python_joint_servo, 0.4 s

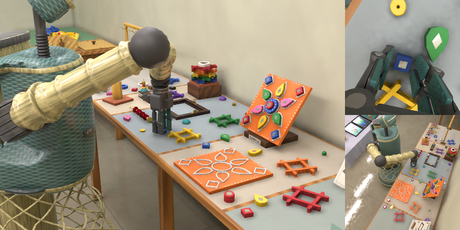R joints 118 -2 78 118 111 66 -49, 387 257 826, 0 0 -100, 31 95 0, 40. Torso joints 455. Base. Camera 1027 -1324 1487, -33 88 -34, 94 34 -3
arm.servo_j([2.064, -0.042, 1.354, 2.062, 1.932, 1.152, -0.861])
arm.gripper.move(0.040)
torso.move(0.455)
base.move(0.000, 0.000, 0.000)

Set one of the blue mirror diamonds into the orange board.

arm.servo_j([2.064, -0.042, 1.354, 2.063, 1.931, 1.151, -0.860])
arm.gripper.move(0.020)
